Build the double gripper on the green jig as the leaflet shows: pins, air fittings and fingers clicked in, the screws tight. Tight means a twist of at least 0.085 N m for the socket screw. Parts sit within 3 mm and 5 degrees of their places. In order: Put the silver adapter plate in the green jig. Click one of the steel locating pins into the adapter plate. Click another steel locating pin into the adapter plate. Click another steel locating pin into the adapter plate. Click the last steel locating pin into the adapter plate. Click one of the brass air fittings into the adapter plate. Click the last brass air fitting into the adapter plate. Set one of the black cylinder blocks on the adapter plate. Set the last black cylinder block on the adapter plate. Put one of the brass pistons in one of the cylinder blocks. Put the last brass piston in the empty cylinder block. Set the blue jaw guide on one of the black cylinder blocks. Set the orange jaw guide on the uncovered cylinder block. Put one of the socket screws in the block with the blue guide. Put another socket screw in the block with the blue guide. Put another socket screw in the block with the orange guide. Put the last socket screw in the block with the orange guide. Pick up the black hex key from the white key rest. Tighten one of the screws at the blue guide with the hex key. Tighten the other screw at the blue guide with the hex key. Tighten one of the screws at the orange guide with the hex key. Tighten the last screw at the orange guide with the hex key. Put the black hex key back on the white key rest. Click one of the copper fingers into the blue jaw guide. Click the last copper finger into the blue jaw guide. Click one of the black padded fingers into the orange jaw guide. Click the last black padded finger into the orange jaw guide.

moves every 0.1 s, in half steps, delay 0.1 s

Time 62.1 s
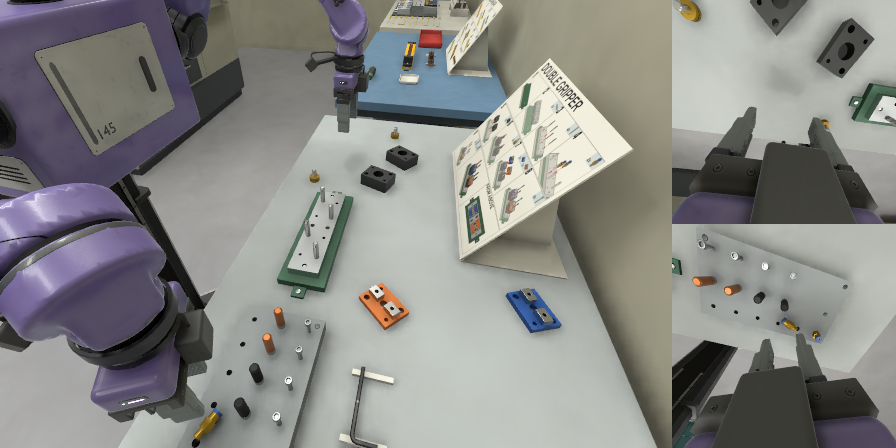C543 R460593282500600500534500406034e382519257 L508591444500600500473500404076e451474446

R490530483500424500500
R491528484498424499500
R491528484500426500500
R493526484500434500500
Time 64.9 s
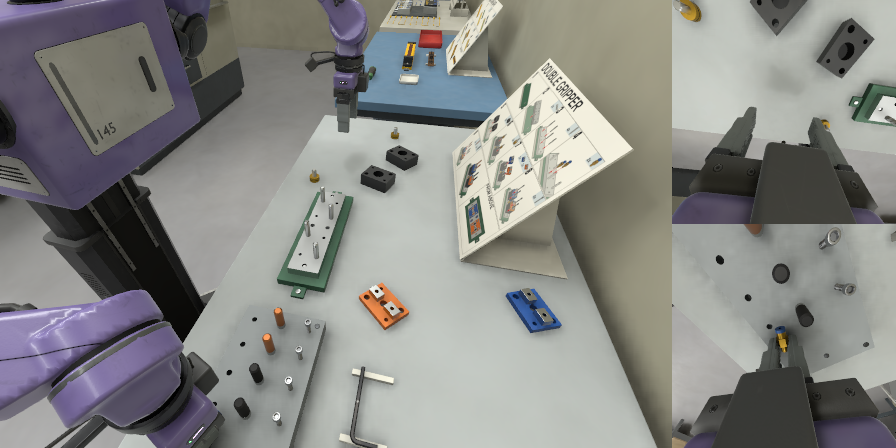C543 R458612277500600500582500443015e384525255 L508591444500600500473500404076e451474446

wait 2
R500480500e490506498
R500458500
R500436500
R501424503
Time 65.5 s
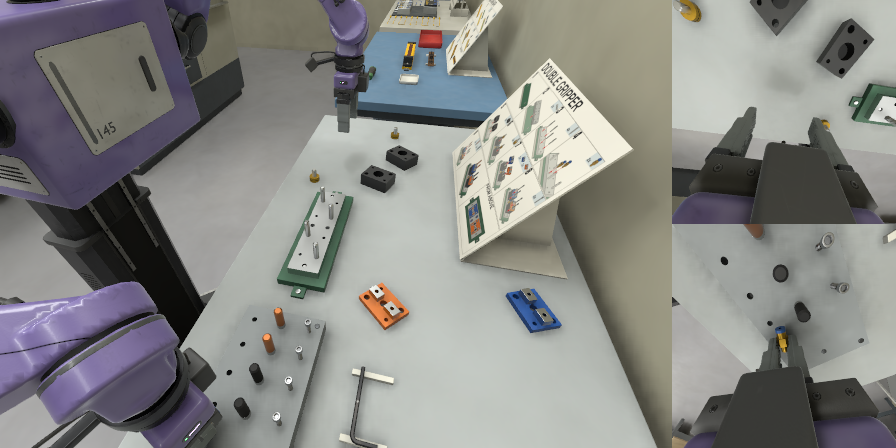C543 R458608277500600500582500443015e382525255 L508591444500600500473500404076e451474446

R504420510500502500500
R510420523503504499500
R521428549507508494500
R534434576508512490500 L501498498499500502460
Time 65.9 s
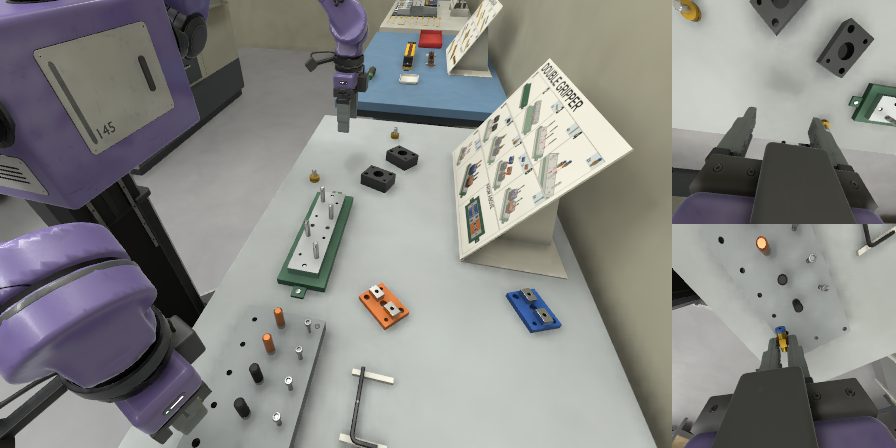C543 R459595279501600501581500441015e380523255 L508591444500600500473500404076e451474446

R544442600512514486500e540452514 L501488481497498507460
R550448613515516484500e549452517 L503478460494496515465
R553452620517518483500 L504460431490494526500
R555454621517518483500 L506444403486492535500
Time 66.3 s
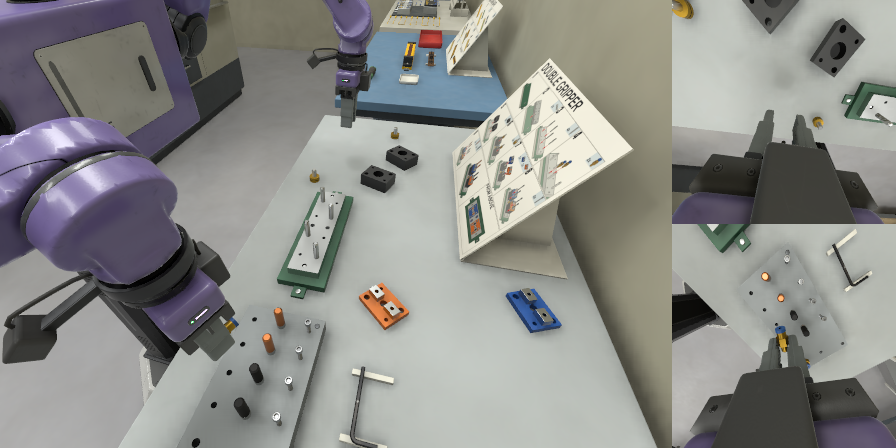C543 R466585296509599507576498435015e386515258 L508589440495600498474497403030e452474446

R555454621517518483500 L507432384483490543500
R555454621516518483500e558450534 L508428378481488546500
R554452623516518481500 L509426376479488548500
R554452623518520481500 L509424374479488548500
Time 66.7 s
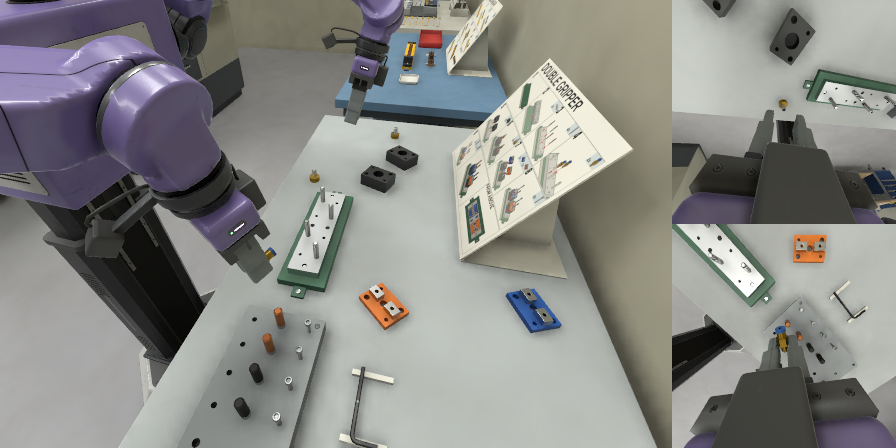C543 R476577316519597513568497427015e396505263 L509578421472595488483483403030e456477444

R554452623518518481500 L509422374479490548500
R555450621517518483500e557452557 L509420374481490548500
R555450621516518483500e555454561 L511420375481488548500
R554452618516518483500 L511420375479488548500
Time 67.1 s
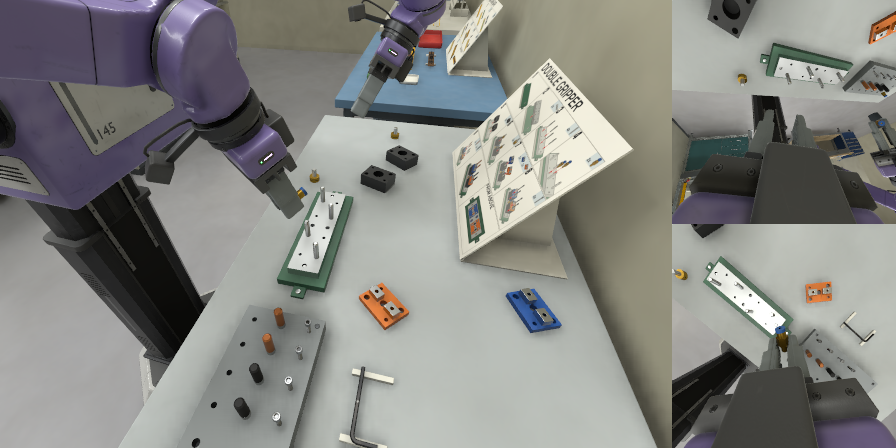C543 R485569337531593519559497419015e406496272 L511565400448582476495469405030e466485441

R549456608516516483500 L511422375479488548500
R541462592514514486500 L509424381480488546500
R531470568511510489500 L496442391482490540500
R522480548507508492500 L483464403485492533500
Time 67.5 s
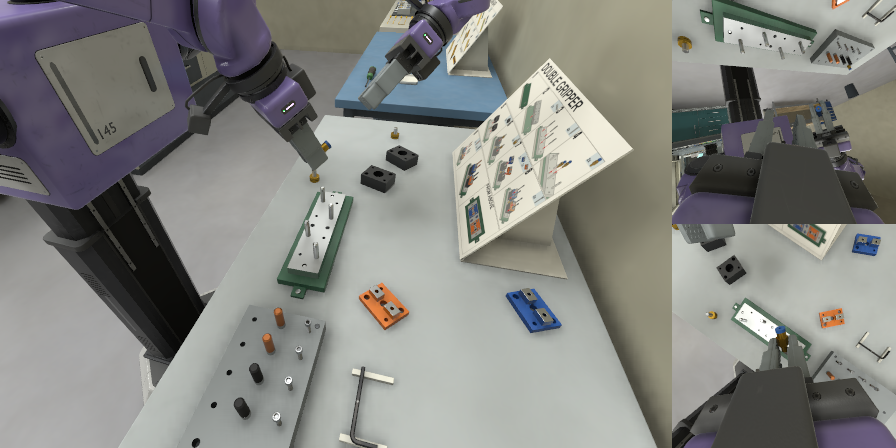C543 R493561356541588523550499413015e415488285 L512550377429560463513459410030e478501435

R511488526 L463492421491494522500
L452512438495496513500
R501496503 L450522458
L461522474
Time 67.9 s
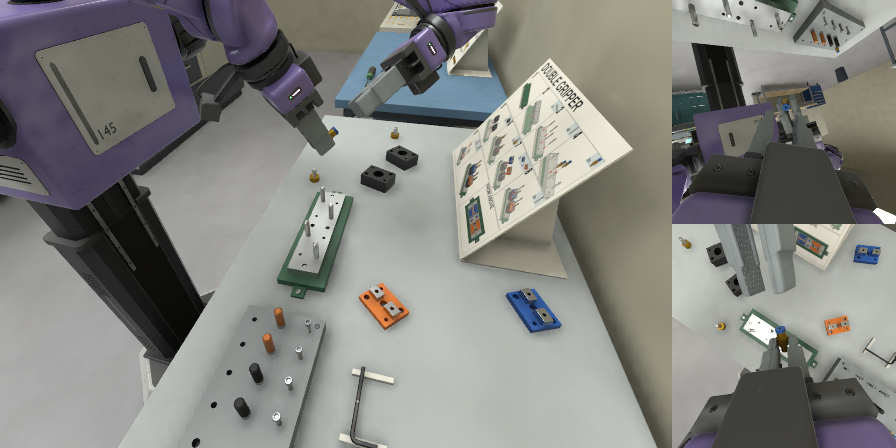C543 R495560359543587524548500413015e416486288 L506550366425551459519457412030e479504432

L477516487
hold
hold
hold
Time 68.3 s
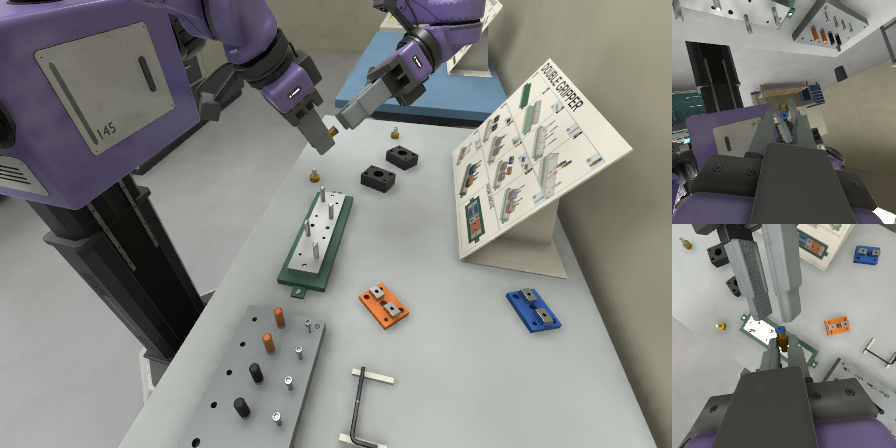C543 R495560359543587524548500413015e416486288 L502553363425551458519457412030e477501431

hold
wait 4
L490506494499500502500
L479512487
L472516484499500502500e489488489
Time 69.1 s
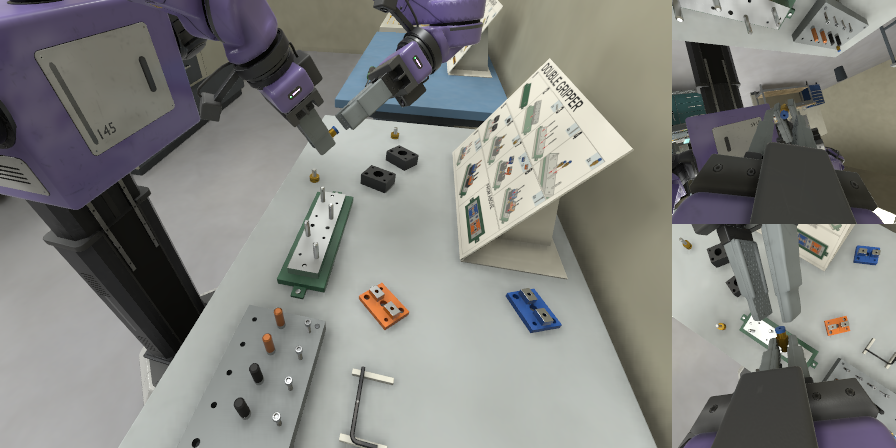C543 R495560359543587524549500413015e416486288 L502553363425551458520457412030e477501431

L475514486e489486489
Re502506494 L482510491e492490493
Le495494496
hold
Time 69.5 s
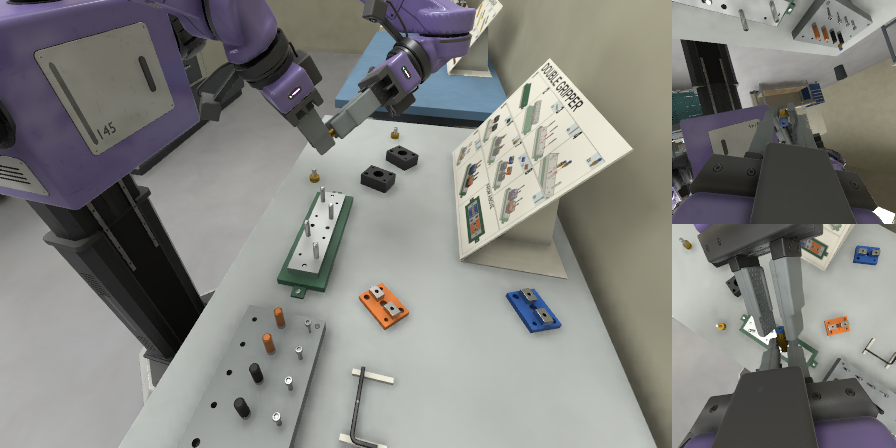C543 R495560359543587524549500413015e416487288 L498555361424550458520457412030e475499430

L502500501500500500471
hold
hold
hold
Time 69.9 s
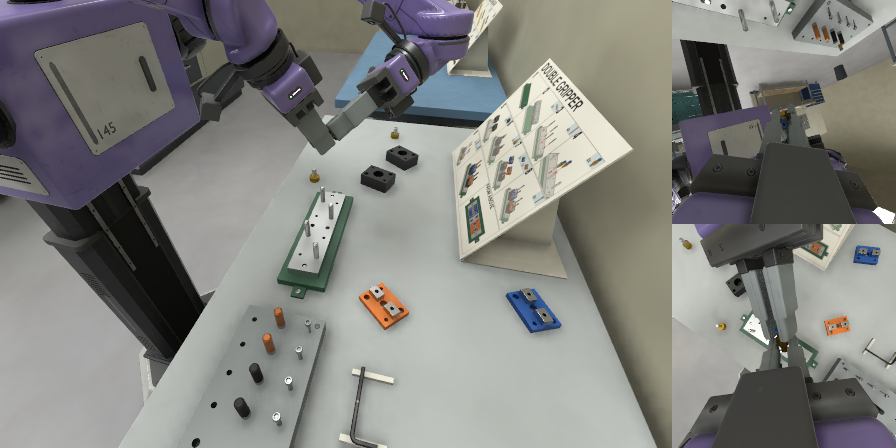C543 R495560359543587524549500413015e416487287 L498556361424550458520457412013e475499429

hold
hold
R500500500500500500513
hold
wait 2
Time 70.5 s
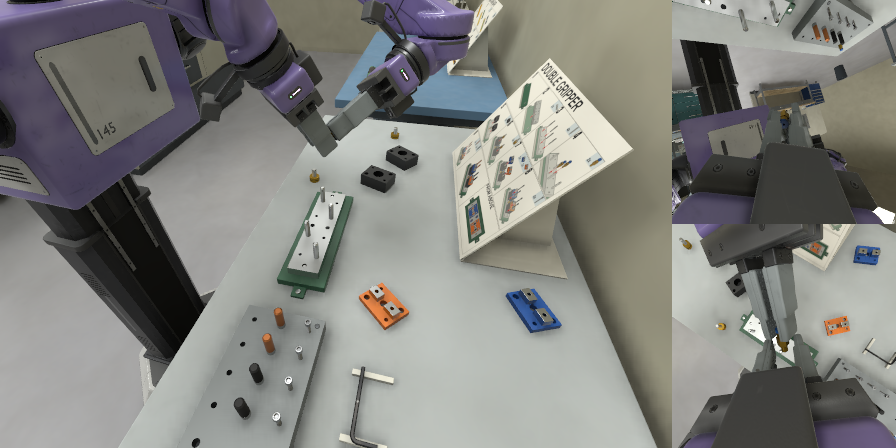C543 R495560359543587524549500413028e416487287 L498556361424550458520457412012e475499429

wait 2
R491482494
R480466490
R469450481500502500500
R460450475500506504500
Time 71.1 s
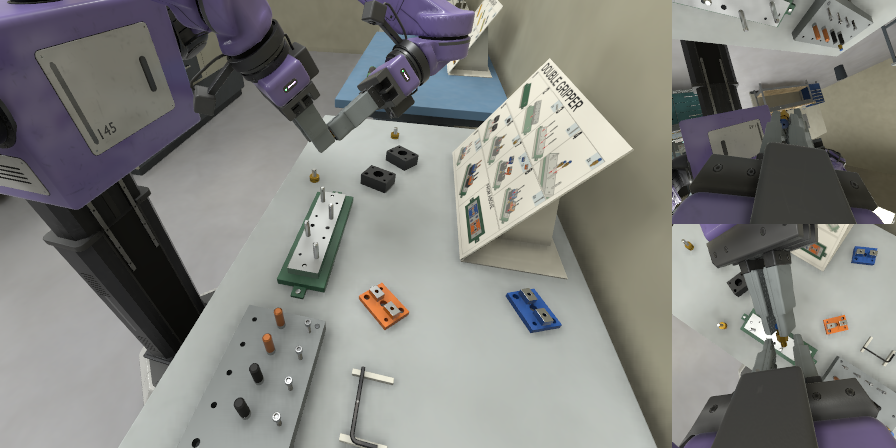C543 R493556358543587524548500412028e415487286 L498556361424550458520457412012e475499429

R454474464500516511500
R449506454499528519500
R440540439495540528500e467488496 L500500500
R429560429494550536500e471490497
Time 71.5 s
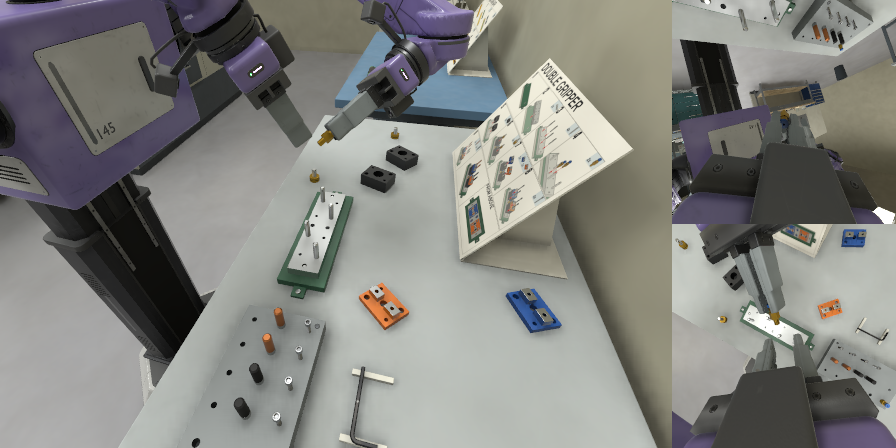C543 R484554350539591518536503407028e405484283 L498556361424550458520457412012e475499429

R422570421494556541500
R421570423494556541500
R442550445496542531500 Le510508519
R467526470 Le518518535
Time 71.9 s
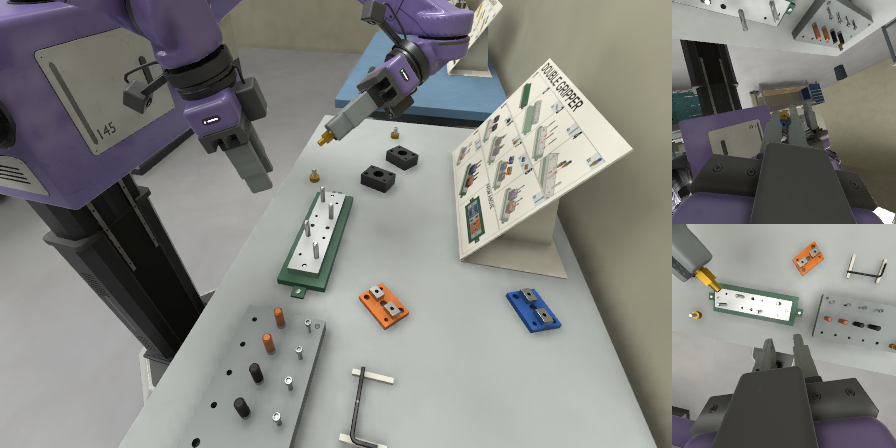C543 R473564339523597507508506400028e401483283 L498556361424550458520457412012e475499429

L500500500e524526548
R498502499 Le526532549
Le526538549
R499502497 Le523540544
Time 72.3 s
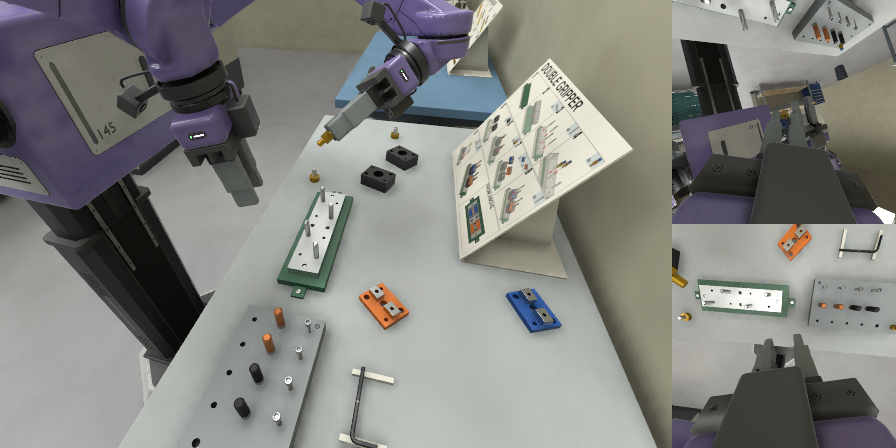C543 R471566337519598505501505400028e400482283 L498556361424550458520457412012e479503436

R480518479498514510500 L499510502503500493500
R458536460496530520500 L498528506507502483500e502502516
R444546447496540526500 L493556508513506467500
R445544450496538526500e491502494 L490580509519510452500
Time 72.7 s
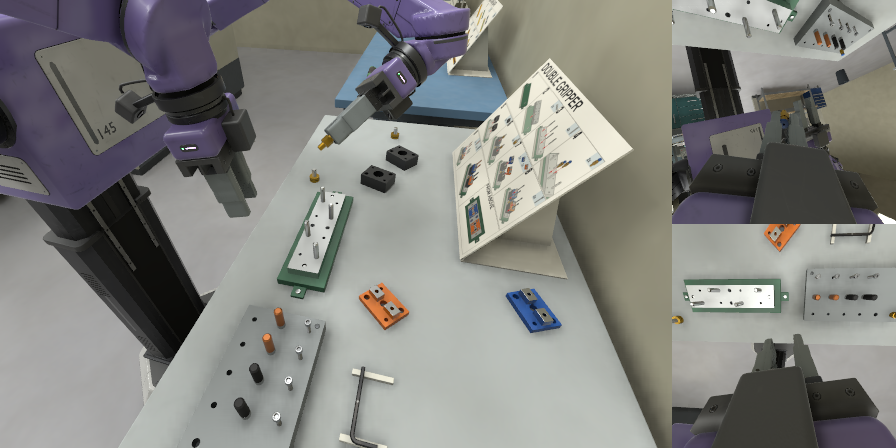C543 R467570333512599503491504400028e400482283 L498559361427555460517458411012e481507441

R455534461498530521500 L490596513526512439500
R468524472499520514500 L494602515529514434500
R483514484499512508500 L495604517529514432500
L497602518528514429500
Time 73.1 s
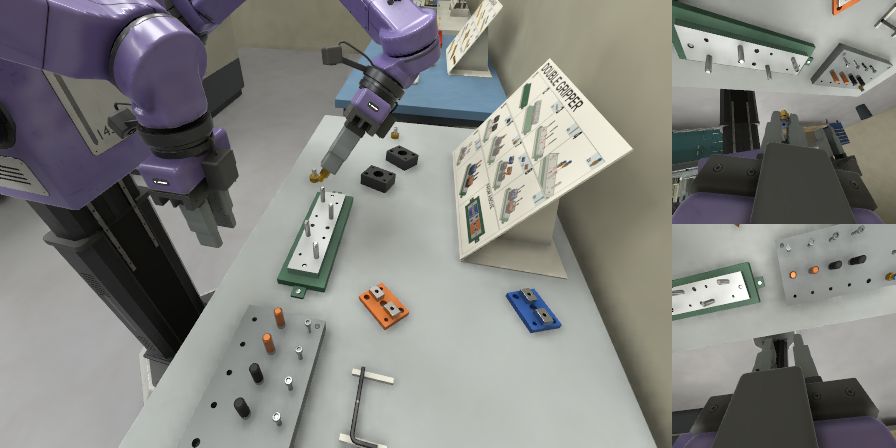C543 R459575326501600501474501403028e398483282 L496575363448581474498469405012e477500439

L497600518527514431500
L498594516527514433500
L499586514523512442500
L498574510519510452500
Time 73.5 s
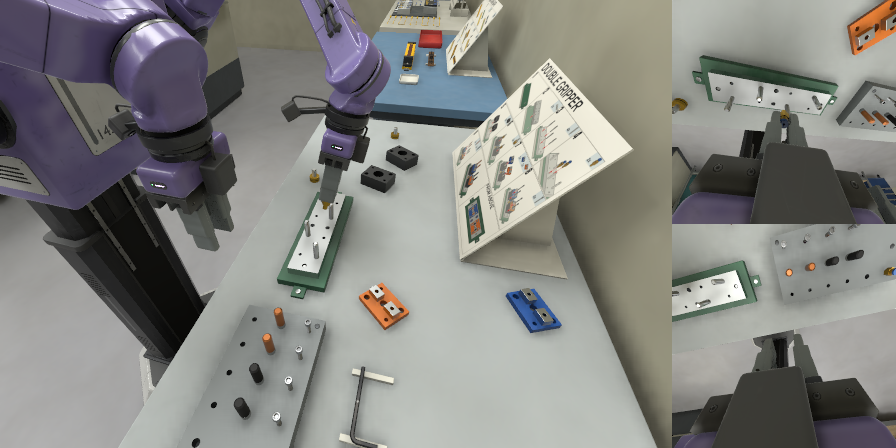C543 R459576326500600500473500404028e398483282 L495592366482598492481489402012e468491429

L500558506513506468500
L500544504
L501526503
L499514502
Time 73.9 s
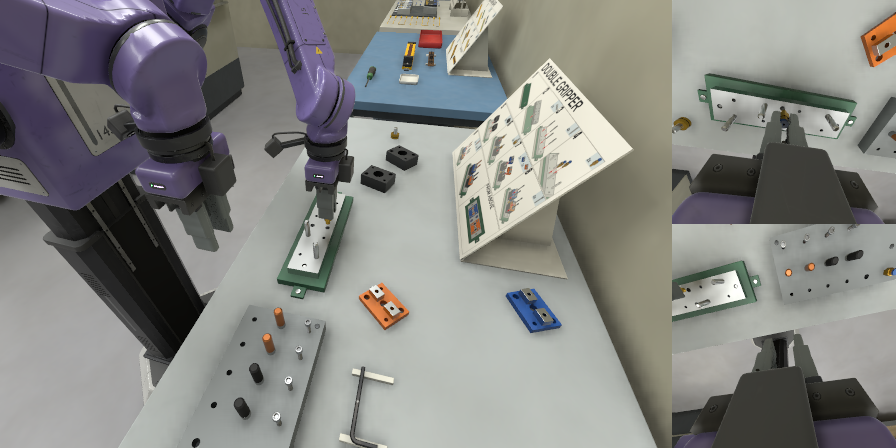C543 R459576326500600500473500404028e398482282 L495602367500600500476500403012e461489417

hold
hold
R498500499
hold
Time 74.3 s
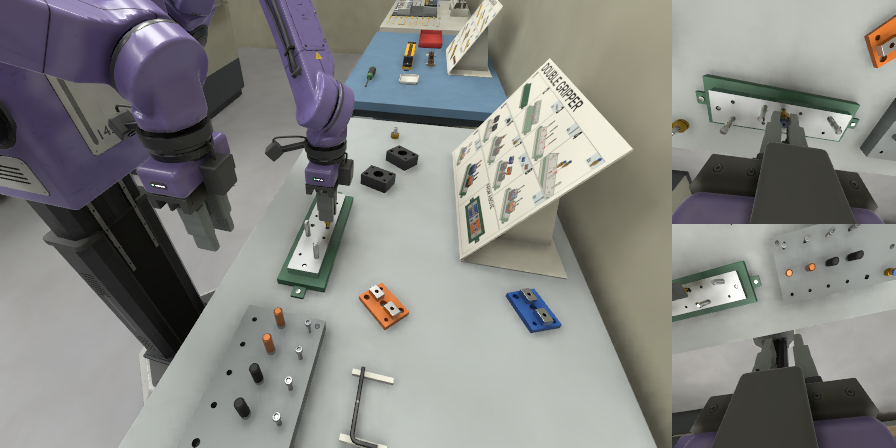C543 R459576326500600500473500404028e398483282 L495603367500600500477500403012e462489417

hold
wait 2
L499504502500502500500
L499510504
L499514504503502499500
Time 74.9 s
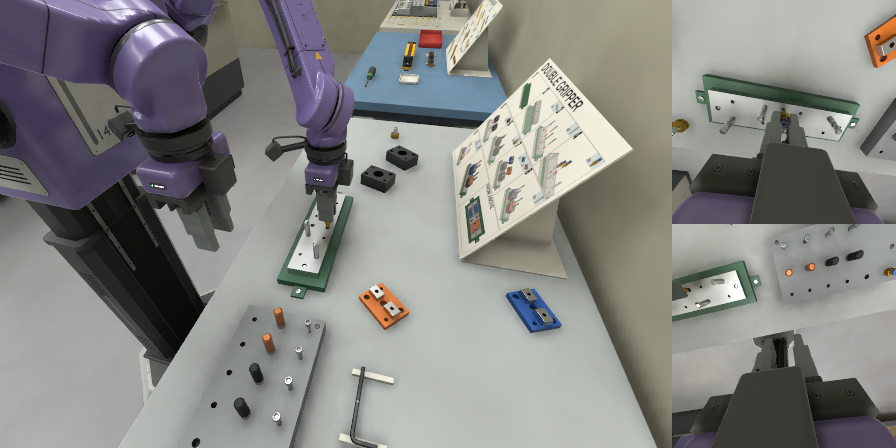C543 R459576326500600500473500404028e398483282 L495603367500600500476500403012e462489417

L499514502
L500514500
L500514500
hold
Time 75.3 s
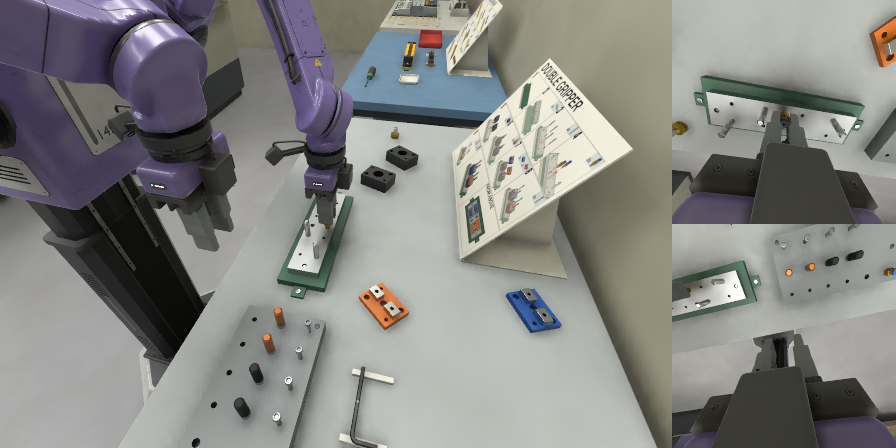C543 R459576326500600500473500404028e398483282 L495606367500600501476501403012e462491415

hold
hold
hold
L500508500
L500514500
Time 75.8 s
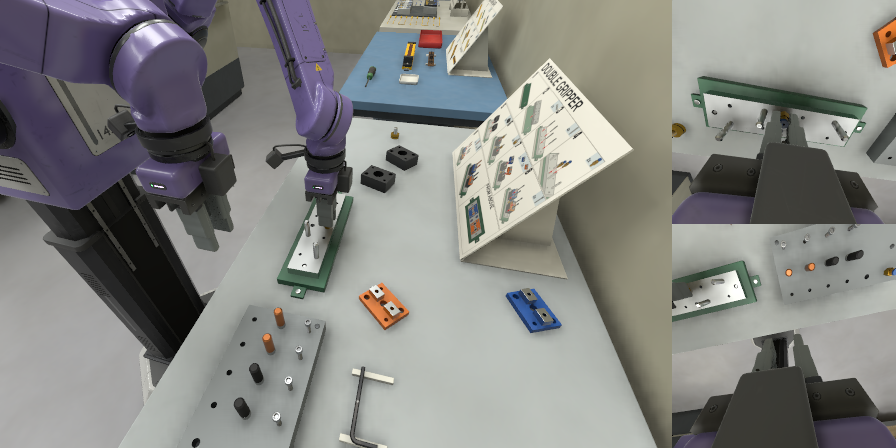C543 R459576326500600500473500404028e398483282 L495607367500600501475501403012e462491415

L500520500
L499526502
L499532502
L499534502
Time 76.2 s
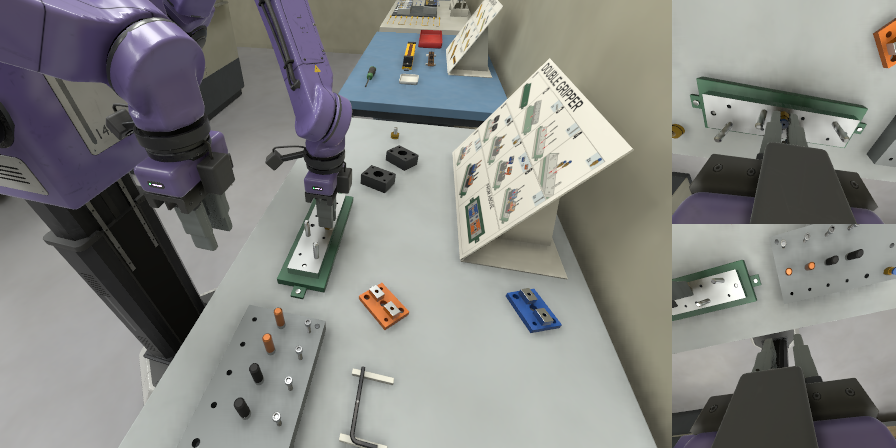C543 R458576326500600500473500404028e398482282 L495608367501600500476501403013e463492414

L500532500
L500530500
L500520500
L499510502
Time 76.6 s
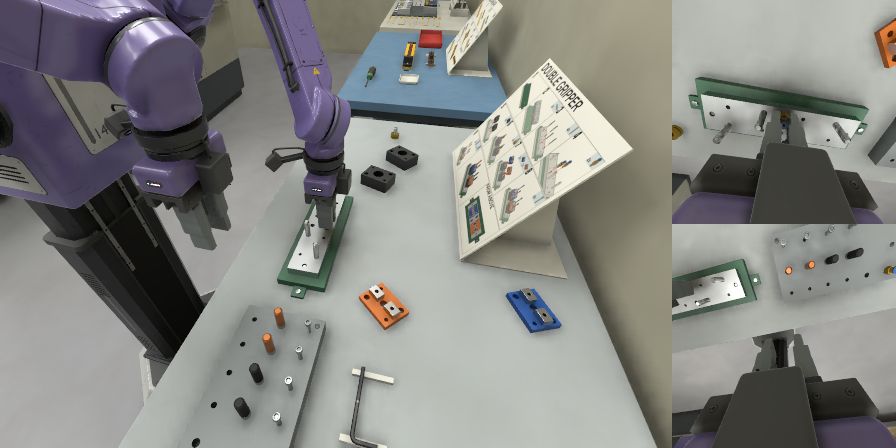C543 R458576326501600500473500404028e398483282 L495608367502600500475501403012e463492414

L499500502
L500492500
hold
L500490500
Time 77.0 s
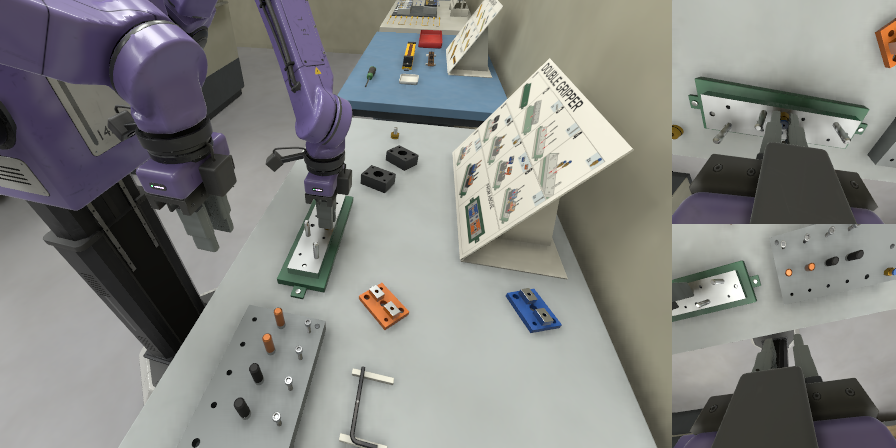C543 R459576326500600500473500404028e398483282 L495608367500600501475501403012e462492414

hold
L500492500
hold
hold
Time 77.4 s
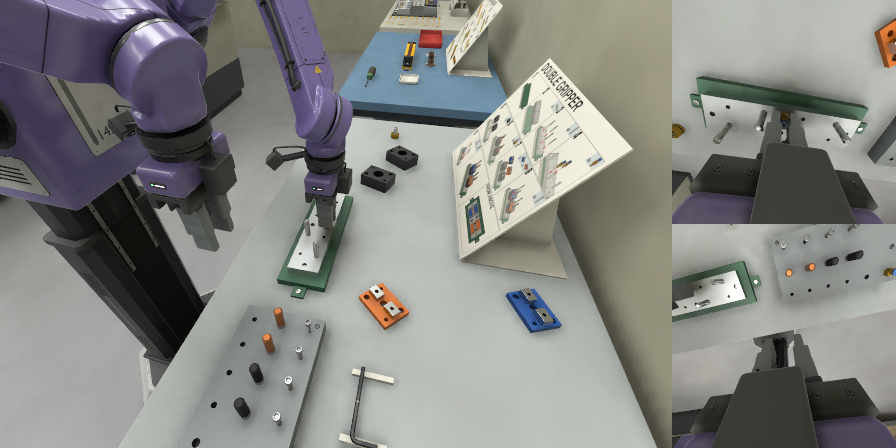C543 R459576326500600500473500404028e398483282 L495608367500600501475501403012e462491414

hold
L500500500
L500502500498500499510
L500502500500500500507
L499502502
hold
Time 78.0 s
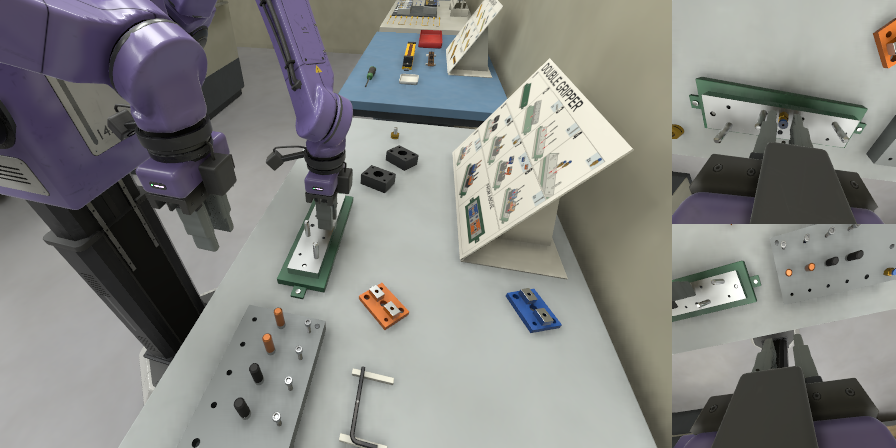C543 R459576326500600500473500404028e398482282 L495608367501600500475500403019e462491414

hold
hold
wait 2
R499506482 L500480500
R497514460 L501456503
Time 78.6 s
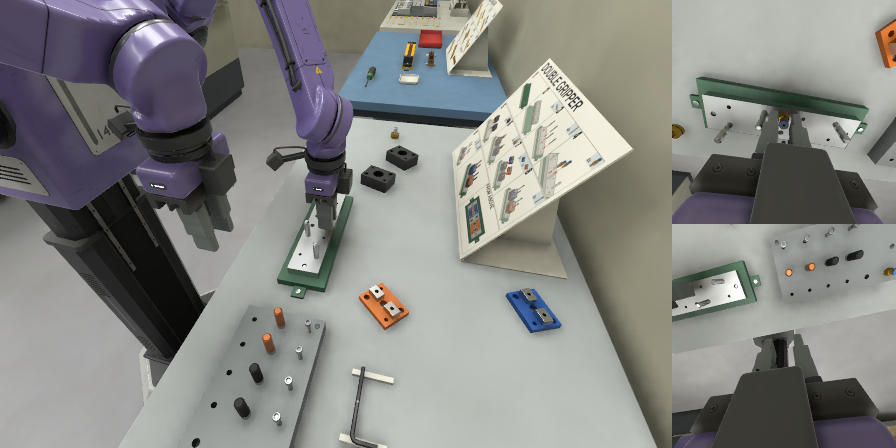C543 R459576325500600500473500404028e398483282 L495607367500600501475501403019e462491414

R494526429 L506432511
R492536406500498500500e468538451 L513422527
R490542390e460548443 L530434555
R490544384e458554444 L545452582500502500500
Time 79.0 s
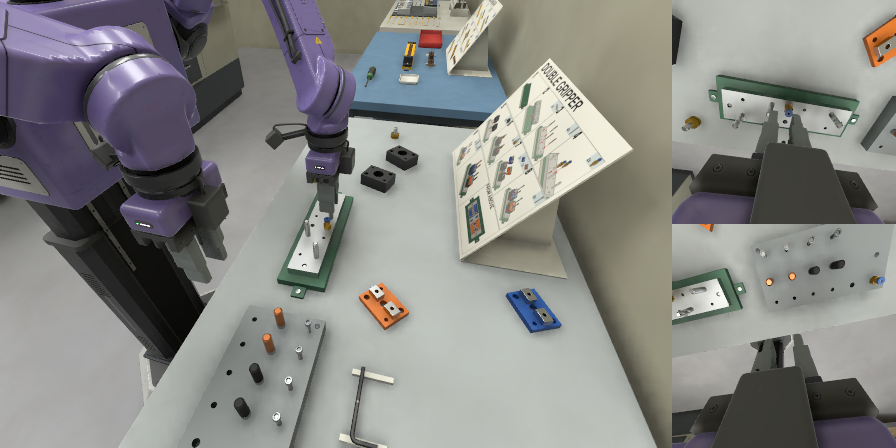C543 R458580314500600501473501404028e395486277 L497597370501600500475501403019e460486419

R493544383497498501500e456556448 L555472604
R493544383 L562480613499502502500
R491544382497498501500 L563482616499502502500
R489544382498498499500e458552466 L562484615
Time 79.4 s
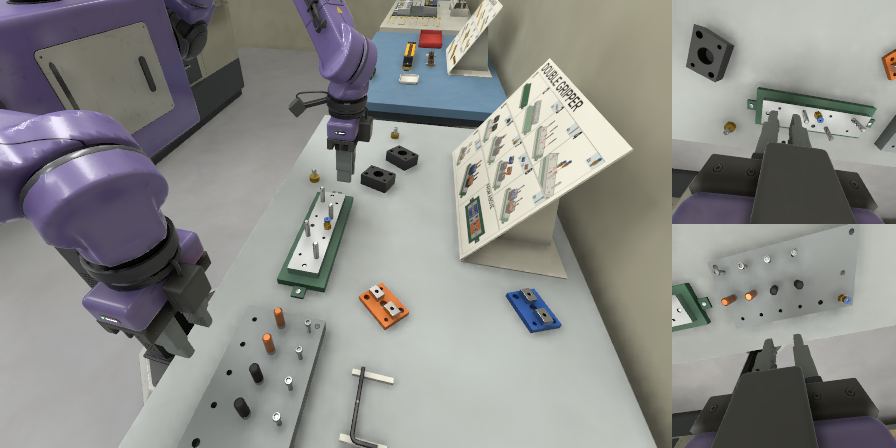C543 R457589291500600501474501403028e385498266 L508591389500600500474500403019e462482435

R490544384e463556468 L560484614502502501500
R490542390498498499500e468554472 L557486611503502499500
R491536404497498501500e476542480 L552490596
R493530422e484534485 L542498577500502500500
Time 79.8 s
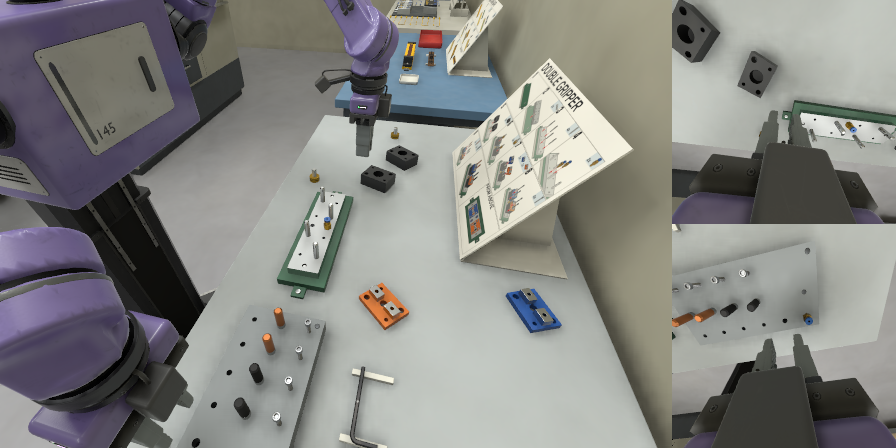C543 R455595274500600501475501403028e380505262 L516589406500600500473500404019e463483445

R496522447 L529510552
R497518469 L516520530
R500512485 L506518511
hold
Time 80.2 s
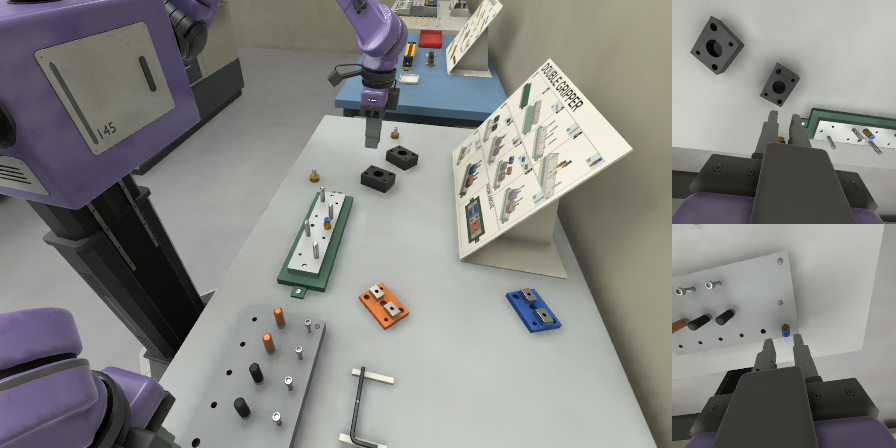C543 R454599266500600500476500403028e378510259 L521590415500600500472499404019e465485452

hold
hold
L499500502
hold
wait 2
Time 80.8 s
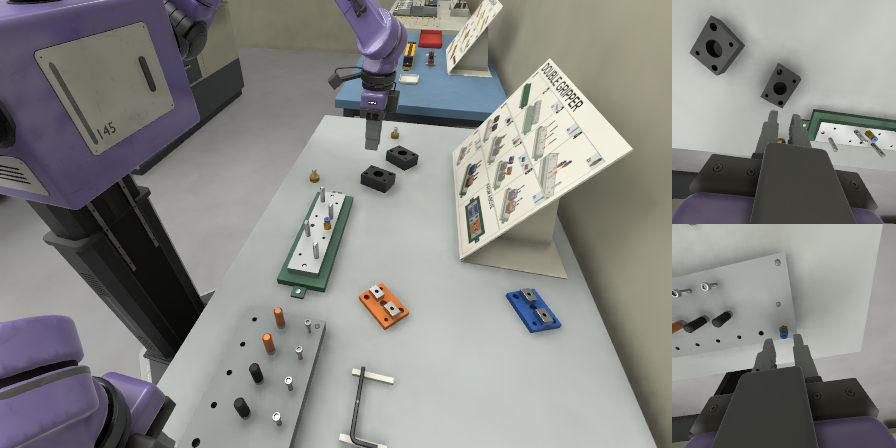C543 R455600265500600500476500403028e378510259 L521591415500600500472500404019e466485451

hold
R500512500
R499524502500498500500
R499536502
R500542500
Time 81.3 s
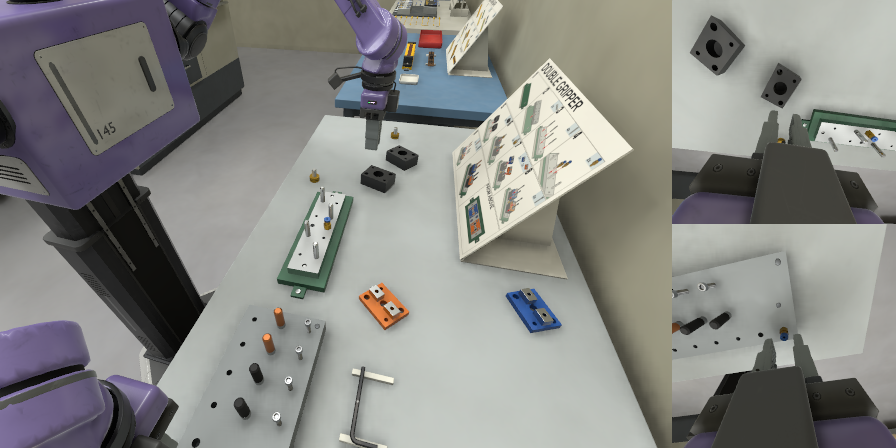C543 R454603265500600500476500403028e380511259 L521591415500600500472500404019e465485452

R500536500
R500528500501500498500e505520493
hold
R500508500
